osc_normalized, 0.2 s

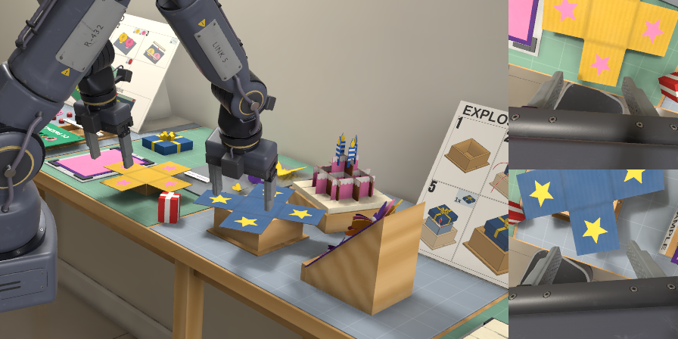R 486 -154 122, 27 29 -92, 59 -80 -8, 87. L 385 199 90, 23 10 -97, 44 -90 1, 78. Camera -176 -1228 613, 51 80 -33, 85 -52 6

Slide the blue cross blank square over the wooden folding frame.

[0.014, 0.002, -0.038, -0.078, -0.033, 0.110, -0.58, 0.034, -0.045, -0.016, 0.045, -0.073, -0.128, -0.42]
